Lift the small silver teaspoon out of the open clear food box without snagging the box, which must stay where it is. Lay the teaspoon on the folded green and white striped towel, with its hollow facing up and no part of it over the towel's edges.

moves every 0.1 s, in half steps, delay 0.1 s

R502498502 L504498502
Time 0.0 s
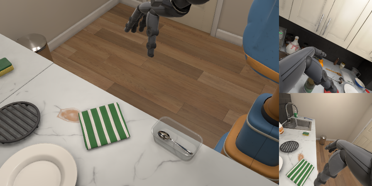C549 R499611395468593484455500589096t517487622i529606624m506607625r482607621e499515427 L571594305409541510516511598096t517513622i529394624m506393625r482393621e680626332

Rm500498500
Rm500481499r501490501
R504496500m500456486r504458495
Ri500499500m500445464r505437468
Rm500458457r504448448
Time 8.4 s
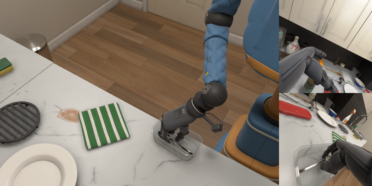C549 R524693368499600498400499495006t516530624i525563625m506544575r487540567e565629447 L571594305409541511516511598096t517513622i529394624m506393625r482393621e680626332

Rt501500500
hold
hold
hold
R500500502498490504500t501505500i499495500
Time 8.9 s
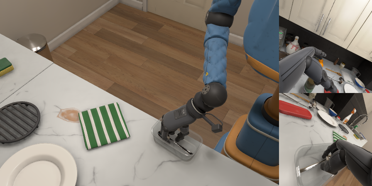C549 R524693368499600498400499495006t516530623i525563625m506544575r487540567e565629447 L571594305409541511516511598096t517513622i529394624m506393625r482393621e680626332

R498496502496480506500
R496496502494474506500i500494500
R498496502494472506500t500505500i499494500e470488532
R500496502496478506500t500504500i499494500
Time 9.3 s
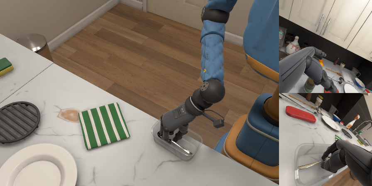C549 R524693368496600494402495480000t517535623i524557625m506544575r487540567e563628451 L571594305409541511516511598096t517513622i529394624m506393625r482393621e680626332

R500496502496486504500t500504500i499494499
Rt501502499i500496498
Rt501504499i500495498m500500498r500500498
Rt501506498m500500497r500500497
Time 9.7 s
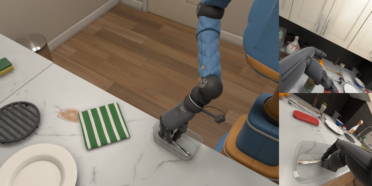C549 R523692368494599492405492471000t516536624i524554625m506544575r487540567e559626455 L571594305409541511516511598096t517513622i529394624m506393625r482393621e680626332

Ri500495499
Rm500500497r500500497
hold
R502494500
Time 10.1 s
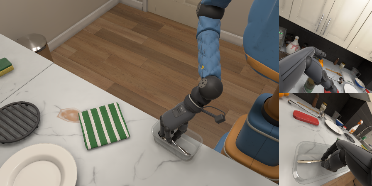C549 R523692368494599492404492472000t516538623i524554626m506544571r487540563e559626455 L571594305409541511516511598096t517513622i529394624m506393625r482393621e680626332

R500488500
R500478500t501504499m500500498r500501499
R502472502
R502464502
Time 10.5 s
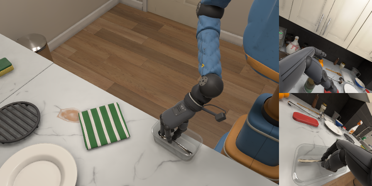C549 R523689368494599492404492472000t516537623i524554626m506544569r487541562e559626456 L571594305409541511516511598096t517513622i529394624m506393625r482393621e680626332

R502456502500498500500
R502448502
R500444502e488496507
R500444502e486496505
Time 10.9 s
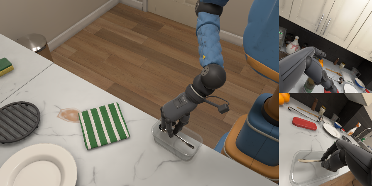C549 R523679368494599492405492471000t516537624i524553625m506544568r487541561e558625458 L571594305409541511516511598096t517513622i529394624m506393625r482393621e680626332

R502448502e490498503
R502454502e494498500
R500464500e496498498
R500478500e498500496
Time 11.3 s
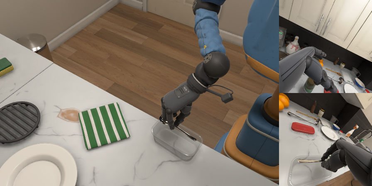C549 R523669368494599492405492471000t516537624i524553625m506544568r487541561e556625459 L571594305409541511516511598096t517513622i529394624m506393625r482393621e680626332

Re498502498
hold
hold
R484496507
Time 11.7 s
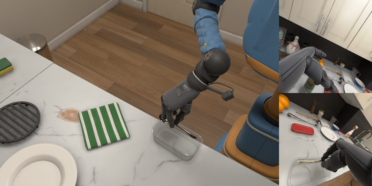C549 R523667368494599492405492471000t516537624i524553625m506544568r487541561e555625458 L571594305409541511516511598096t517513622i529394624m506393625r482393621e680626332

R463492514
R445492520500496500500
R433492524500494500500
R422494529500494500500e446468530
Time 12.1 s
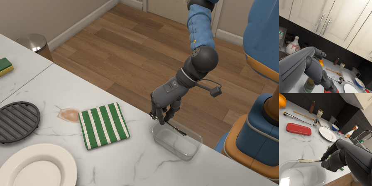C549 R514666371494600492405492469000t516537624i524553625m506544568r487541561e551623461 L571594305409541511516511598096t517513622i529394624m506393625r482393621e680626332

R412496532500492500500e440460530
R406498532500492502500e442458528
R404502534498492502500
R404506534498492500500
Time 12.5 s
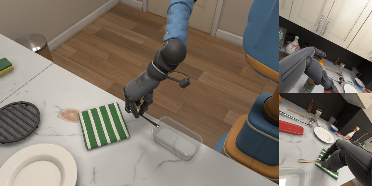C549 R494667377495599492407492464000t516537624i524553625m506544568r487541561e539615467 L571594305409541511516511598096t517513622i529394624m506393625r482393621e680626332

R406512532500492500500
R410520530500492500500
R418528529500494500500
R431536524500494502500
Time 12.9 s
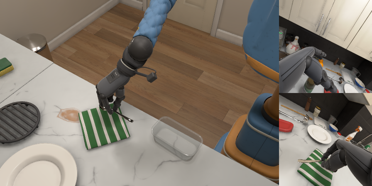C549 R472671384496600491410493458000t516537624i524553625m506544568r487541561e528607469 L571594305409541511516511598096t517513622i529394624m506393625r482393621e680626332

R449544519500494502500
R467548512
R482548507
R494542504
